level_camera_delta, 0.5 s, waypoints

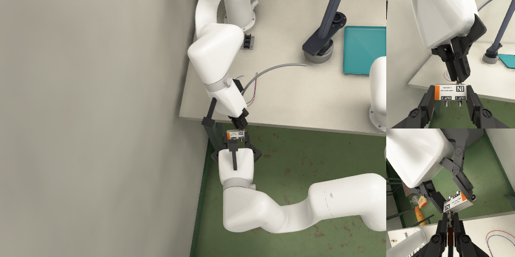R -64 1047 422, 29 85 -45, -72 50 48, 10. L -78 1074 369, 0 28 96, 100 1 0, 54. Camera 1247, -18 92 36, 98 19 0

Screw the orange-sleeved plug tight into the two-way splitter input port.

R499503503500586411490 L500499500501501499491
